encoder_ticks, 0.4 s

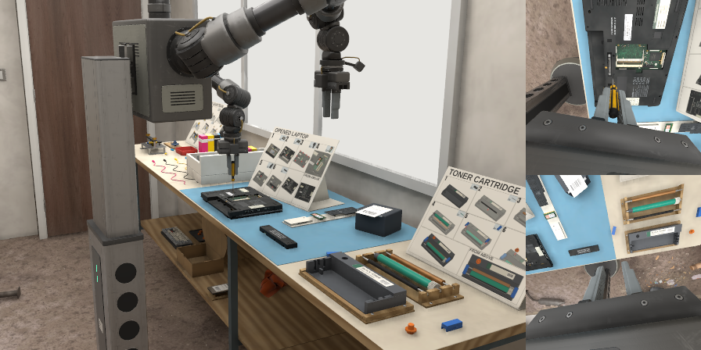R joints 128 40 -124 123 -69 20 -12, 448 -291 1242, 0 0 -100, -1 -100 0, 30. L joints 76 41 -110 113 -67 -21 53, 411 279 956, 0 0 -100, 96 -27 0, 14. Torso joints 931. Base. Camera -498 -1609 1457, 47 85 -24, 88 -48 0
3507,2504,642,3446,1267,2274,1915,30,2915,2519,798,3331,1290,1812,2653,14,931,0,0,2048

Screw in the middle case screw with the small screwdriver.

3506,2503,642,3444,1267,2275,1914,30,2944,2514,741,3333,1337,1821,2021,0,931,0,0,2048
